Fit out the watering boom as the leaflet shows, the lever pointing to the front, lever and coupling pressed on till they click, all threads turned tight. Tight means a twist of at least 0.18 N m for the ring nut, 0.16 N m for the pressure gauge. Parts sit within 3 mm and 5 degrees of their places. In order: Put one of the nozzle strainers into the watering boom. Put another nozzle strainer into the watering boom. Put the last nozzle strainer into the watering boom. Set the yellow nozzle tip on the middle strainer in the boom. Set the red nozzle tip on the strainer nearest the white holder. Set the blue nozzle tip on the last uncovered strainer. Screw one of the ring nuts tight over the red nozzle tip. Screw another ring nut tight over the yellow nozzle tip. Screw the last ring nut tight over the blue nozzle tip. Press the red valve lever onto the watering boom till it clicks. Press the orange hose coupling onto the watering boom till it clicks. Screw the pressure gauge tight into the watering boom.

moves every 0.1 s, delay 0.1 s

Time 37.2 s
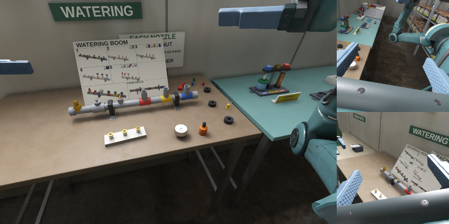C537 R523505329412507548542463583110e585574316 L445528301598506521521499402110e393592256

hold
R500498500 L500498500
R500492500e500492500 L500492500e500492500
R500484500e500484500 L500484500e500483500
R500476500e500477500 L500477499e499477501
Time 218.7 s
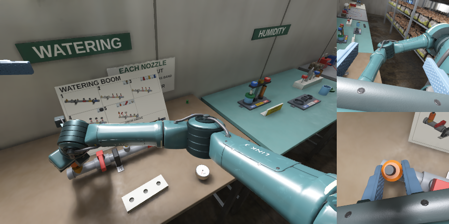C537 R419615334452583530553500585029e520571317 L445529301598506521521500402110e393592256

R500518501
R499516502
R498520502
R497523503
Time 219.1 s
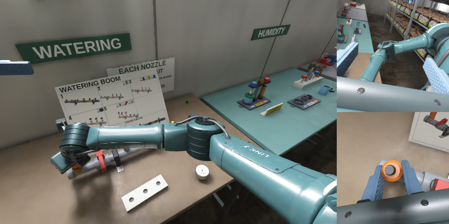C537 R418617334452582530553500585029e519572317 L445528301598507521521500402110e392592256

R497523503
hold
hold
hold
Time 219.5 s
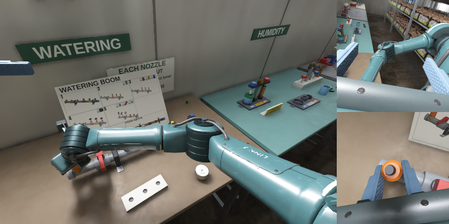C537 R418619334452583530553500585029e519573317 L445529301598507521521500402110e392592256

hold
R498512502
R499507501
R500503501
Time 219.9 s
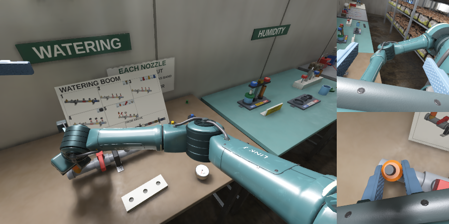C537 R418619334452583530553500585029e519573317 L445528301598507521521500402110e393592256

R501499500
R501498500
hold
hold
R501498500500500500540
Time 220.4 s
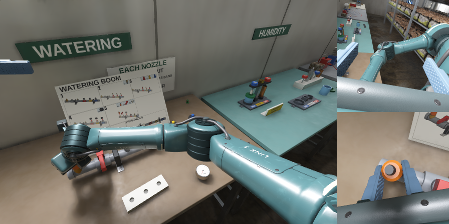C537 R419619334453583529553501585029e520572317 L445528301598506521521499402110e393592256

R501498500500500500540
R501498500500500500540
R500500500500500500532
hold
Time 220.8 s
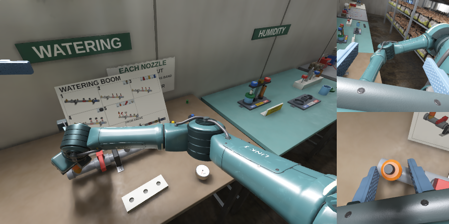C537 R419618334452583529553501585054e520572317 L445528301598506521521499402110e393592256

hold
hold
hold
R502494498
R505483496
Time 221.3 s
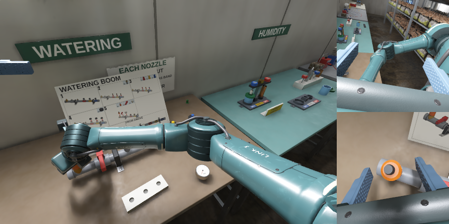C537 R419618334453583529553501585072e521572317 L445529301598506521521499402110e393592256

R512472495500499499500
R519468495501496497500
R528474496502493494500
R536487498503489491500
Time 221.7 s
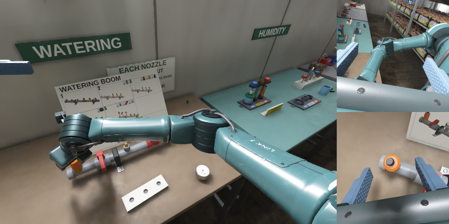C537 R425607332453584529550498587072e527566322 L445529301598506521521499402110e393592256

R542498500504485490500
R544503501504484489500
R545505502503484489500
R544506501503484490500
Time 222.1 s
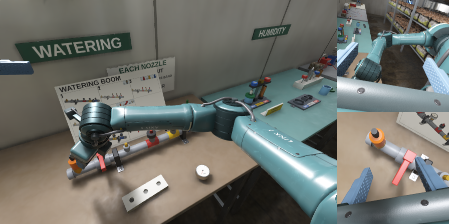C537 R443605331460588525530487594072e540563326 L445529301598506521521499402110e393592256

R545507502503484490500
R544506502502484490500
R544506502502483490500
R543507502501483490500
